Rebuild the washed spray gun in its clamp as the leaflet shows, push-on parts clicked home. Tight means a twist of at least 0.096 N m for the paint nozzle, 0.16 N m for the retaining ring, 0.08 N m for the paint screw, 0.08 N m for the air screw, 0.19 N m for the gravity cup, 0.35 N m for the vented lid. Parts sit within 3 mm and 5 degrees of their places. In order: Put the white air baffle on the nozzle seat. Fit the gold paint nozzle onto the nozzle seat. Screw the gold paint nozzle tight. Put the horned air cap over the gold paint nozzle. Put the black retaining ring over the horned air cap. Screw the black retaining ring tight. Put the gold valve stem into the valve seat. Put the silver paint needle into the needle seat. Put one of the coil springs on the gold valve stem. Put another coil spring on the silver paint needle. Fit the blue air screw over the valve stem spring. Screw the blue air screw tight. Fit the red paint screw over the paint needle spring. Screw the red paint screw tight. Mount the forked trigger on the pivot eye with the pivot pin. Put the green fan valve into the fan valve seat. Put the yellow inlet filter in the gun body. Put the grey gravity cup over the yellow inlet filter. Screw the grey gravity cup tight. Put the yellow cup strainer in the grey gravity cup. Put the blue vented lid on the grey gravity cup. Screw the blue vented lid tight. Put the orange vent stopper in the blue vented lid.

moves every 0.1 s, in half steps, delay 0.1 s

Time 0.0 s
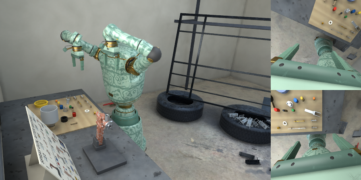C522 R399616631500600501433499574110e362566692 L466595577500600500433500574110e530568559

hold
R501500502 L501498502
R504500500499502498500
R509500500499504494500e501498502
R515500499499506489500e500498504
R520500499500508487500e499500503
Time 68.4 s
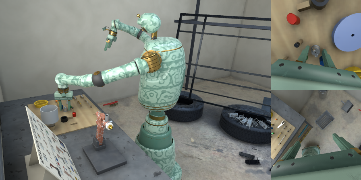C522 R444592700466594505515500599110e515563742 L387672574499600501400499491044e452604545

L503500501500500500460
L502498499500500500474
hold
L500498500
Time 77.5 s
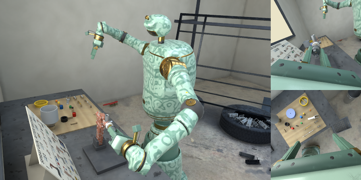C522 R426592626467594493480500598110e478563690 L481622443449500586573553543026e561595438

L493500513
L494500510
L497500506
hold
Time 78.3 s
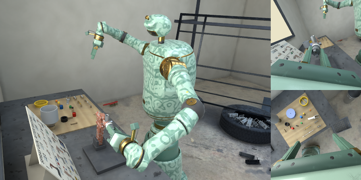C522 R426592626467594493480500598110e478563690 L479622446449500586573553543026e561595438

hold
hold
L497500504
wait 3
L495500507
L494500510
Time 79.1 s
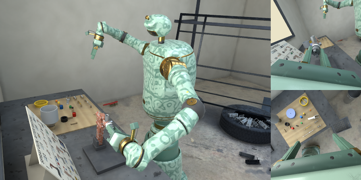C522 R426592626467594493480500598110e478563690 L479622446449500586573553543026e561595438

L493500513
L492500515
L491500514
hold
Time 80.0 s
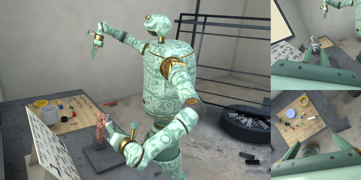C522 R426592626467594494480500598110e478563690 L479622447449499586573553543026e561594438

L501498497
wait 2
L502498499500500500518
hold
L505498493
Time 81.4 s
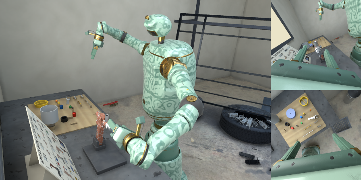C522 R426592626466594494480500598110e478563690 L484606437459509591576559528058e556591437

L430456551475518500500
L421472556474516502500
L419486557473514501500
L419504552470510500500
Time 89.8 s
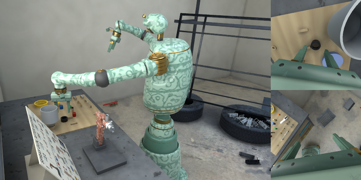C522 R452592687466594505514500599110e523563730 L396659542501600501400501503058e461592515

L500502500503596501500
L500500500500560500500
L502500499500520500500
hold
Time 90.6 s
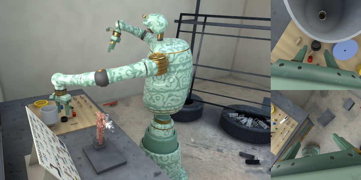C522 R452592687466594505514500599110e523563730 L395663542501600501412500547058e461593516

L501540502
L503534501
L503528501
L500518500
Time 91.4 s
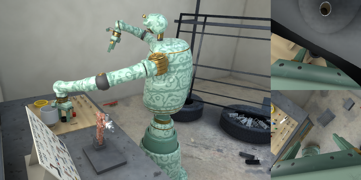C522 R452592687466594505514500599110e523563730 L396673542500600501412500547058e461599519

L500500500500498500460
L500500500500498500460
L500498500500500500460
hold
hold
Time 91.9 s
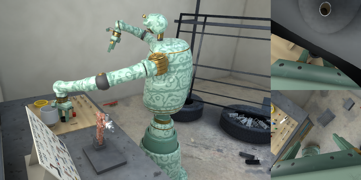C522 R452592687466594505514500599110e523563730 L395673542500600501412500547041e461599519

hold
L502492499
L502482499e502498492
L500470500
L500458500503498501500
L499434498509488504500
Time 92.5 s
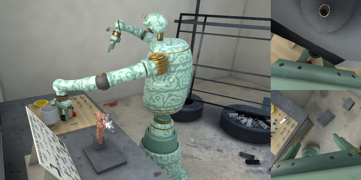C522 R452592687466594505514500599110e523563730 L395668542500600501411499547041e462596516

L498414496514476506500
L498398492519472506500
L501394488522472507500
L501392481522472504500
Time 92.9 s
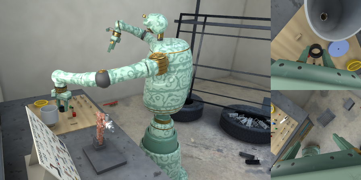C522 R452592687466594505514500599110e523563730 L395649541494599512405491530041e465588504

L500394475522472504500
L502404461524472503500
L504420444523472501500
L506466435522474499500
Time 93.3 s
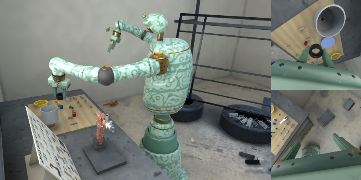C522 R452593687466594505514500599110e523563730 L395627534487595527401485507041e471581493

L506510435522474499500
L503534451523474501500
L501534472522476499500
L502520490513486500500
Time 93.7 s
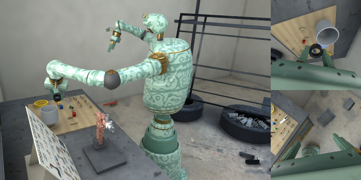C522 R452592687466594505514500599110e523563730 L396629522481590540402486485041e477587485

hold
hold
L502498499500500500500
B500500501
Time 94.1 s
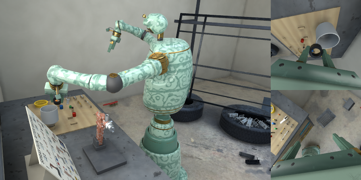C522 R452592687466594505514500599110e523563730 L396630521479588543403487481041e478587485

L500500500 B500504509
L500500500 B500510525
B500515540
B501520553
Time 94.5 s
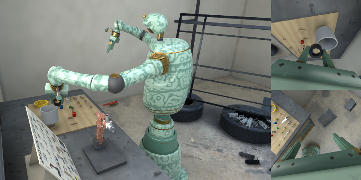C522 R447593679466594503509500600110e513563723 L400630511477588541404487475041e486587475

B501524561
B500525564
B500524562
B500521554
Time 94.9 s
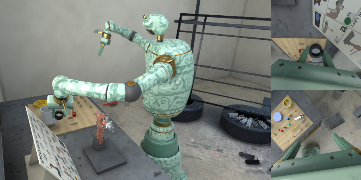C522 R432593646466594497491500600110e489563701 L417630472470588537410487458041e509587453

B500516542
B500510527
hold
hold
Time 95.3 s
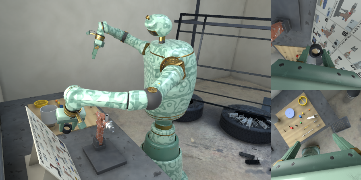C522 R427592626467594494480499598110e479563690 L431631451466588534415487449041e520588445

hold
hold
hold
hold
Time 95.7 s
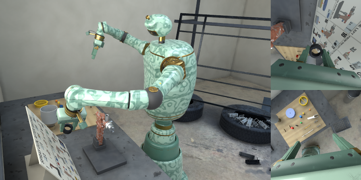C522 R427592626467594494480500598110e480563691 L431630451466588533415487449041e520587445

hold
L501498502515460485500
L502500499531418470500
L502500499536406465500
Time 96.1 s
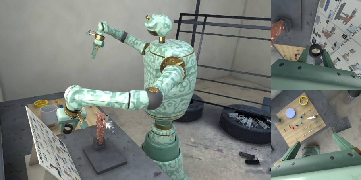C522 R427592627467594494480500598110e480563691 L431630452466588533427498431041e520588445

L501498502536406465500
L501498502536406465500
L501500502536404465500
L500500500536404465500
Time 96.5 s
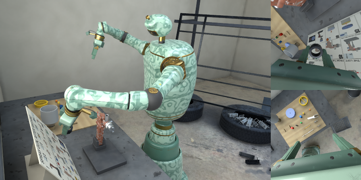C522 R427592627467594494480500598110e480563691 L431630452466588533494533406041e520589445

L500498500536404465500
L503500501536404465500
L503500501538404464500
L502498499538404464500
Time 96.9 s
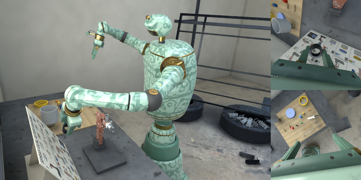C522 R427592627467594494480500598110e480563691 L431630452466588533565548441041e520590446

L500498500535404463500
L501500502535406463500
L501500502538404464500
L502500499538404464500
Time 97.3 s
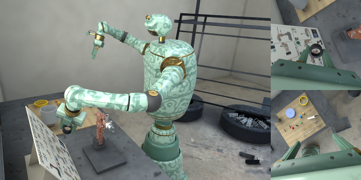C522 R427592627467594494480500598110e480563691 L431630452466588533594531513041e520592446

L500498500536404465500
L501498502536404465500
L501500502536404465500
L501500502538406464500
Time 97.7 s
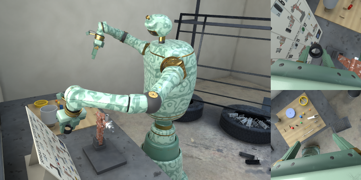C522 R427592627467594494480500598110e480563691 L431630452466588533562495578041e519593446

L503498501538406464500
L503500501537404462500
L506496499537410467500
L528482492535444486500
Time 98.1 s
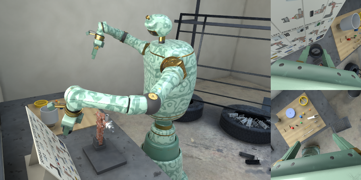C522 R427592627467594494480500598110e480563691 L431630452466588534491461592041e519595447

L555470484536480504500
L573464475536496513500
L579466469535498515500
L579470469535498515500
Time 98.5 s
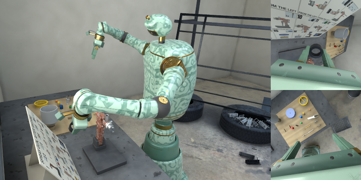C522 R427592627467594494480500598110e480563691 L443624447458576549477438575041e536596441

L581474468536498513500
L581478466534500513500
L583480465534500513500
L584482467536500513500e559486496
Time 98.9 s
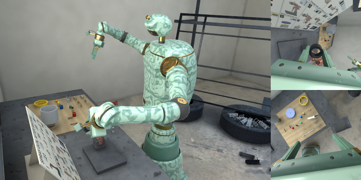C522 R427592627467594493480500598110e480563691 L460619440451557566482419556041e552593438

L587486467536502513500
L588494469534502513500
L584498476534502513500
L570510495536502513500
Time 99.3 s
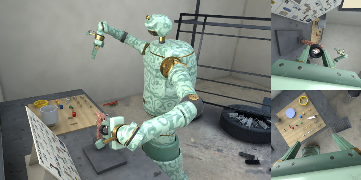C522 R427592627467594494480500598110e480563691 L478617433448533579490406532041e562589437

L549522515536504513500
L521522527535504511500
L500514530532504510500
L494506519520504508500
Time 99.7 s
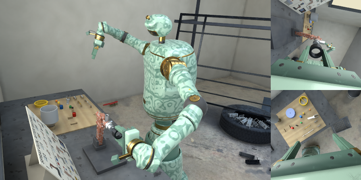C522 R427592627467594494480500598110e480563691 L486621437448506585498400506041e562596439

L497502506
hold
L503500501500498500500
hold
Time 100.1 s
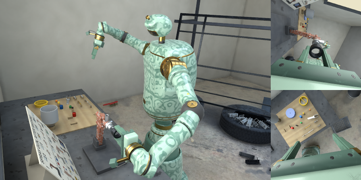C522 R427592627467594494480500598110e480563691 L485621438449500586500400500041e562598439

hold
L489498506
L479498511
L481498515
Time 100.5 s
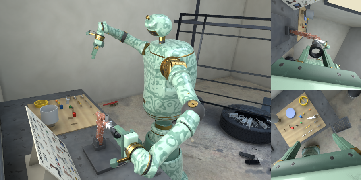C522 R427592627467594494480500598110e480563691 L484621439449500586500400500041e561599439

L486500516
L491500516
L492500515
L493500513
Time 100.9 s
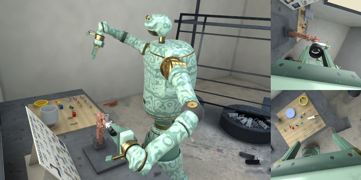C522 R427592627467594494480500598110e480563691 L481621442449500586500400500041e562598439

L493498513
L491498514
L491498514
L492498515
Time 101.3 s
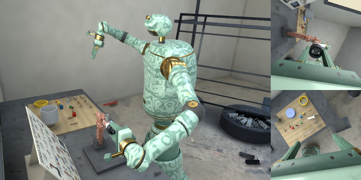C522 R427592627467594494480500598110e480563691 L479621445449500586500400500041e562598439

L493498513
L496498509
hold
hold
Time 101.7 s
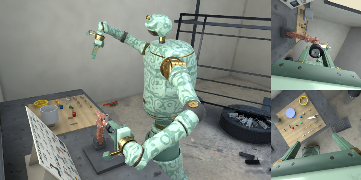C522 R427592626466594494480499598110e480563691 L478622447449500586500400500041e563598439

hold
hold
hold
L496498505
L493498508
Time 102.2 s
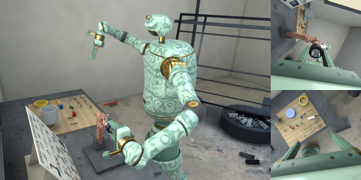C522 R427592627467594494480500598110e480563691 L478622448449500586500400500041e563598439

L495498507
hold
hold
hold
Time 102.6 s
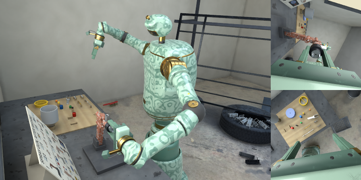C522 R427592627467594494480500598110e480563691 L477622449449500586500400500041e563598439

L496498502
L496498505
L494498506
hold
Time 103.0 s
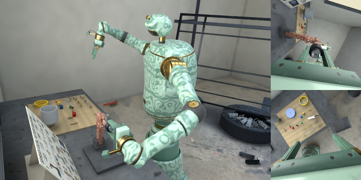C522 R428592626466594494480499598110e480563691 L477622449449500586500400500041e563598439

hold
L497498504
L499498503497500506500
L499498503476500540500
L499498503454500575500
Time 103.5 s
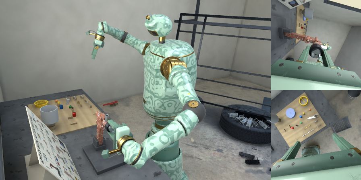C522 R427592627467594494480500598110e480563691 L477622449449500586513401508041e563598439

L497498504444500591500
L497500504443500594500
L497500504443500594500
L497500504443500594500e505532513
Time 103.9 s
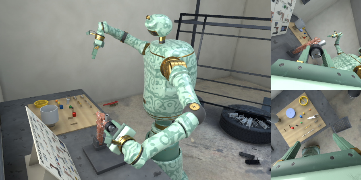C522 R427592627466594494480500598110e480563691 L477622449449500586570443542041e564602441

L497500504442500595500
L498500505442500595500
L498500505442500592500
L498500505442502592500
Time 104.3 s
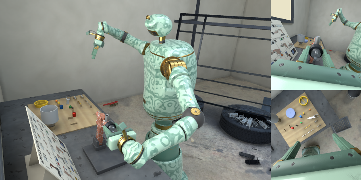C522 R427592627467594494480500598110e480563691 L477621449448500586583522550041e564608443

L498500505442502592500
L498500505443500594500
L498500505442500592500e494530514
L498500505441500593500
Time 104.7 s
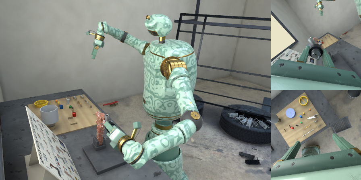C522 R427592627467594494480500598110e480563691 L477621449449500586543587526041e563613445

L498500505442500595500
L498500505442500592500
L498500505442500592500
L498500505442500595500
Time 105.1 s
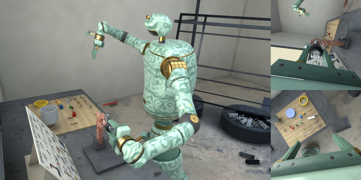C522 R427592627467594494480500598110e480563691 L477621449448500586474595484041e562617447

L497500506442500595500
L497500506443500594500e492520511
L498500505443500594500
L498500505443500594500
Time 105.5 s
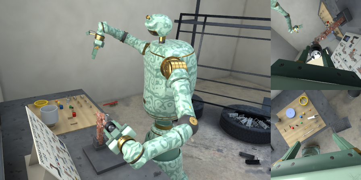C522 R427592627467594494480500598110e480563691 L477621449448500586422541453041e561620449

L497500506442502592500
L498500505445500588500
L500500504466500555500
L501500502
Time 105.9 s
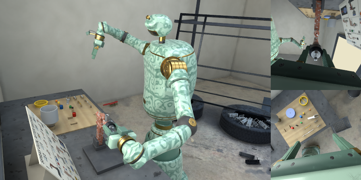C522 R427592627467594494480500598110e480563691 L477621449448500586417475450041e561621450

L503500501
Le495506503
hold
hold
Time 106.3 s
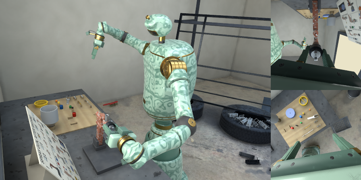C522 R427592627467594494480500598110e480563691 L477621449448500586417474450041e560622450

L502500499
L504500498
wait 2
L502500499500502500511
L501500502503502494500
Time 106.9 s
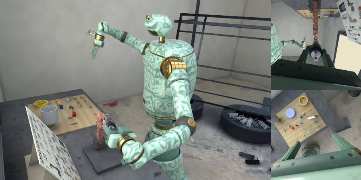C522 R427593627467594494480500598110e480563691 L477621449448500586417474450044e560622450

L499500503523500463500
L499500503543500432500
L500498500552500415500
L502500499555500412500
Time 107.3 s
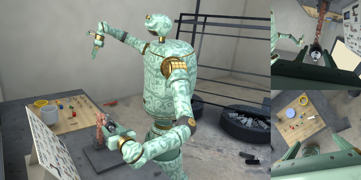C522 R427592627467594494480500598110e480563691 L477622449449500586415515449052e561620449

L502500499555500412500
L500500500555500412500
L500498500553500413500e504494495
L502498499553500413500
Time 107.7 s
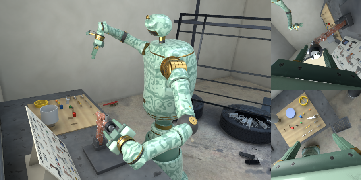C522 R427592627467594494480500598110e480563691 L477622449449500586450581470052e562618448

L502498499555500412500
L500500500556500414500
L500500500554500415500
L500500500555500412500
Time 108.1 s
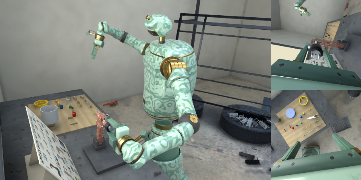C522 R427592627466594494480500598110e480563691 L477622449449499586514599509052e563615446

L502498499554500410500
L503500501553500413500
L503500501553500413500
L500498500555500412500e501484493
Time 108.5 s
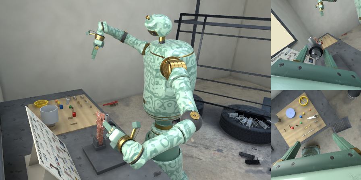C522 R427592627467594494480500598110e480563691 L477622449449500586570557542052e564610444

L500498500555500412500
L502500499555500412500
L502500499555500412500
L500498500554500415500
